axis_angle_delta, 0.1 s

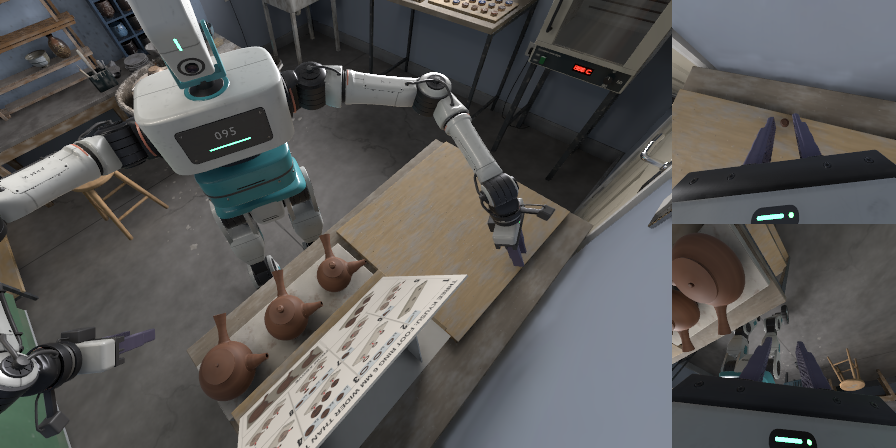R 450 -327 197, -41 13 -90, -30 -96 0, 45. L 578 616 51, 37 34 -86, 67 -74 0, 33. Base. Camera 766 72 836, -53 13 -84, 37 93 -9

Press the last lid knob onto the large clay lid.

right position: 0.0 0.0 0.0
left position: 0.2 0.2 -1.1; rotation: 0.31 -0.75 -0.59 0.1
base: 0.0 0.0 0.0
